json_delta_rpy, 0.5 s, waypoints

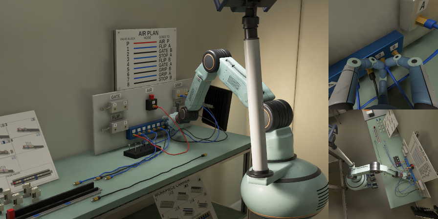R 691 -228 63, 82 -35 -45, -57 -54 -62, 5, tips 0 -5 128, 12 7 133, -12 6 132. Base. Camera -790 1548 659, 63 -74 -21, -76 -65 1

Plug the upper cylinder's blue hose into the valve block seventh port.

{"arm": {"position": {"x": -2.4, "y": 1.7, "z": 0.9}, "rotation": {"roll": -0.2, "pitch": -0.4, "yaw": 0.3}, "thumb": {"thumb_x": 0.0, "thumb_y": 7.4, "thumb_z": -6.9}, "index": {"index_x": -25.1, "index_y": -14.1, "index_z": -20.6}, "middle": {"middle_x": 24.1, "middle_y": -13.1, "middle_z": -19.6}}, "base": {"forward": 1.0, "left": -0.1, "turn_left": 0.1}}
